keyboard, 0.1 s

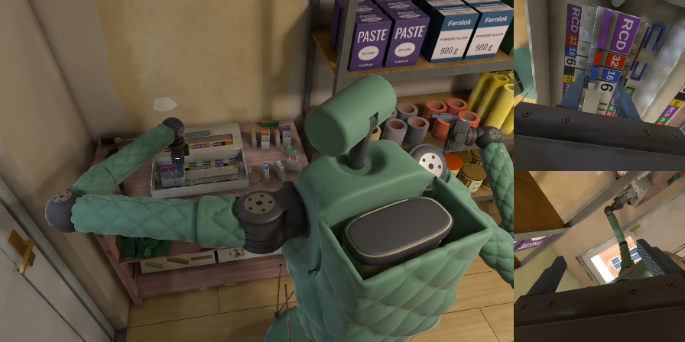R 616 867 1055, -99 -5 13, -10 92 -37, 110. L -338 1074 1097, 0 100 0, -15 0 99, 44. Base. Camera 1139, -2 71 71, 100 2 0

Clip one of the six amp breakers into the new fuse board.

R> w1 L> w1 x12
